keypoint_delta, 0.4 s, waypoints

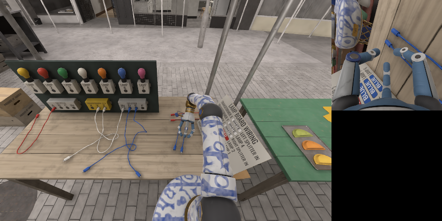R 125 704 462, -22 59 -78, 15 81 57, 36, tips 0 -26 147, 22 13 146, -23 13 146. Base. Head 0 46. Camera 774, 0 72 70, 100 0 0

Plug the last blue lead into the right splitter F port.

R491514475500503503499496498t500500500m501500500
